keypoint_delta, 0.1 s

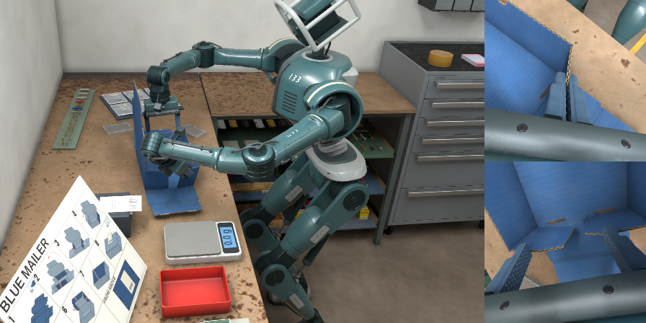R -224 826 1620, 7 100 2, -96 7 -27, 90. L -118 844 1388, 42 72 55, 69 13 -71, 2. Base. Camera 913, 3 50 87, 100 -6 0

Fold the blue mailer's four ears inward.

R499513502483504495507498501 L500500500515508478483499517 B500500500
